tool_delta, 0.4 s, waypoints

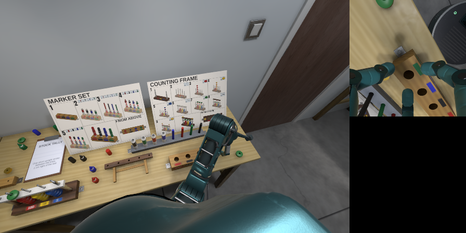R 205 641 328, 0 100 -1, -75 -1 -67, 45, tips 0 -30 152, 27 15 152, -26 15 153. Base. Head -35 52. Camera 1526, 0 79 62, 100 0 0

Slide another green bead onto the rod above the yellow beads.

R578405526501498520499t500500500i499499500m500500500 B500500500 E500500
